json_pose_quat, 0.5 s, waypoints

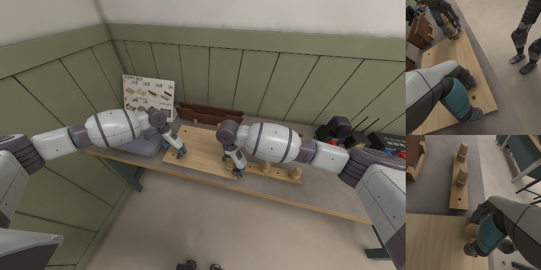R 521 -110 873, 18 23 -96, -59 -75 -30, 64, tips 21 16 153, 33 100 154, 9 101 155. L 575 228 869, 0 30 -95, 6 95 30, 63, tips 21 -16 153, 34 -98 154, 9 -100 154. Base. Head 5 47. Camera 131 7 1529, 67 6 -74, 9 -100 0
{"right": {"position": [0.521, -0.110, 0.873], "rotation": [0.142, -0.934, 0.324, -0.047], "gripper": 0.064, "thumb": [0.021, 0.016, 0.153], "index": [0.033, 0.100, 0.154], "middle": [0.009, 0.101, 0.155]}, "left": {"position": [0.575, 0.228, 0.869], "rotation": [0.006, -0.028, -0.988, -0.150], "gripper": 0.063, "thumb": [0.021, -0.016, 0.153], "index": [0.034, -0.098, 0.154], "middle": [0.009, -0.100, 0.154]}, "base": [0.000, 0.000, 0.000], "head": [0.087, 0.828]}

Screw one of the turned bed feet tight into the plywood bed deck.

{"right": {"position": [0.523, -0.110, 0.874], "rotation": [0.145, -0.980, -0.137, 0.020], "gripper": 0.065, "thumb": [0.021, 0.015, 0.153], "middle": [0.009, 0.101, 0.154]}, "left": {"position": [0.577, 0.230, 0.865], "rotation": [0.068, 0.423, -0.893, -0.136], "gripper": 0.066, "thumb": [0.021, -0.015, 0.153], "index": [0.034, -0.102, 0.154], "middle": [0.009, -0.101, 0.154]}}
